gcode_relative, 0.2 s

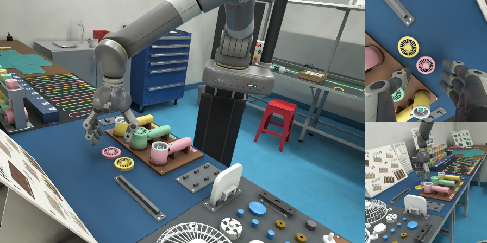R 486 -354 68, 0 -1 -100, 16 -99 1, 74, tips 0 -49 176, 30 47 178, 0 48 178, -30 47 178. Base. Camera 1206 -52 502, -90 -10 -42, -16 98 12

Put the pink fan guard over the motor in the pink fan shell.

G91 G1 X0.0 Y0.0 Z0.0 A0.0 B0.0 C0.0 S74.6
